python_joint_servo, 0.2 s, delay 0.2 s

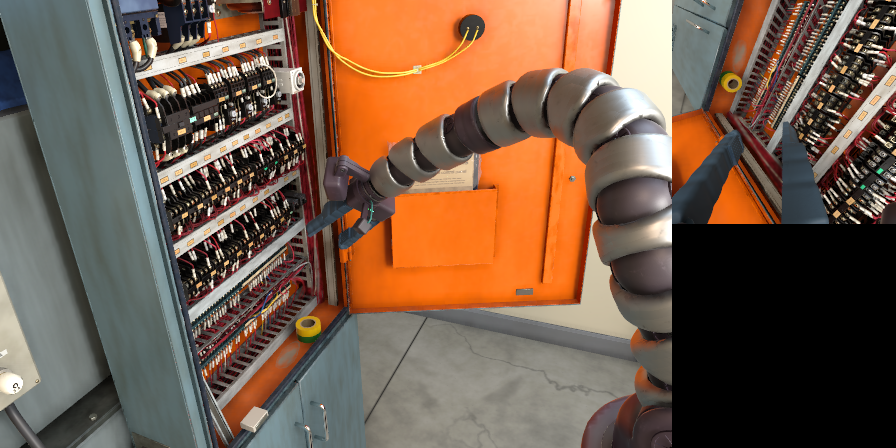R joints 14 10 20 22 2 4 2, 720 -295 324, 79 -6 -61, 52 61 60, 69. Torso joints 212. Camera 157 630 833, 44 -79 -42, -89 -45 -7
arm.servo_j([0.243, 0.175, 0.352, 0.384, 0.035, 0.075, 0.039])
arm.gripper.move(0.069)
torso.move(0.212)

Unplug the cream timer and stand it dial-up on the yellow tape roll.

arm.servo_j([0.250, 0.131, 0.358, 0.405, 0.113, 0.022, 0.175])
